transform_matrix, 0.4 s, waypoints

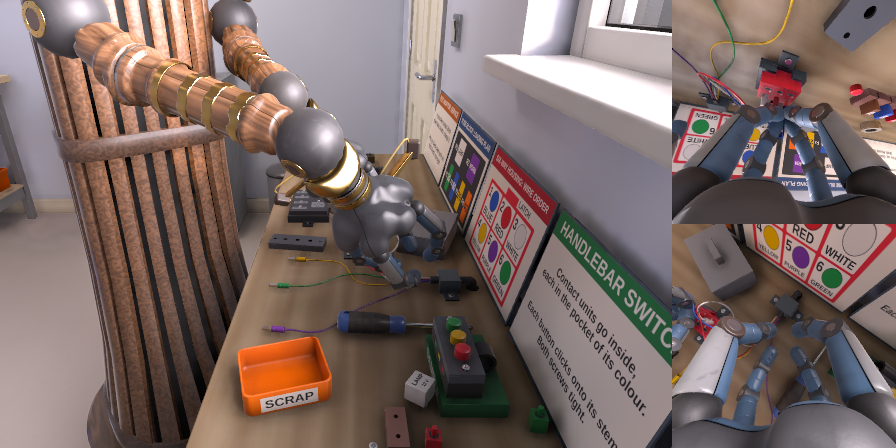R 597 209 906, -2 64 -77, 72 -52 -45, 36, tips 0 -28 178, 28 0 179, 0 28 179, -28 0 179. L 424 265 895, 21 50 -84, -81 -38 -44, 5, tips 0 12 179, 10 -1 178, 0 -13 178, -13 0 179. Base. Camera 1070 -254 1275, -75 51 -43, 57 82 -1
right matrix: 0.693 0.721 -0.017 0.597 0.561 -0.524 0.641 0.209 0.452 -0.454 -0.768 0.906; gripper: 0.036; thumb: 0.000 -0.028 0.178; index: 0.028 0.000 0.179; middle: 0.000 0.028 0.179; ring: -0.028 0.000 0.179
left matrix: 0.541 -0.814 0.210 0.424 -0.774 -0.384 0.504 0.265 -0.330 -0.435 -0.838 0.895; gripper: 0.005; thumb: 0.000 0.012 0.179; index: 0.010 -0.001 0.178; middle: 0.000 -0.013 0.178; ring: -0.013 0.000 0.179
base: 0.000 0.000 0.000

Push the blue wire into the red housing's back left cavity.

right matrix: 0.693 0.721 -0.018 0.596 0.562 -0.524 0.640 0.210 0.452 -0.453 -0.768 0.906; thumb: 0.000 -0.029 0.178; index: 0.028 0.000 0.178; ring: -0.028 0.000 0.178
left matrix: 0.340 -0.892 0.300 0.421 -0.875 -0.183 0.447 0.267 -0.344 -0.414 -0.843 0.891; gripper: 0.000; index: 0.017 0.005 0.181; middle: -0.001 -0.008 0.177; ring: -0.008 -0.001 0.177
base: 0.000 -0.001 0.000
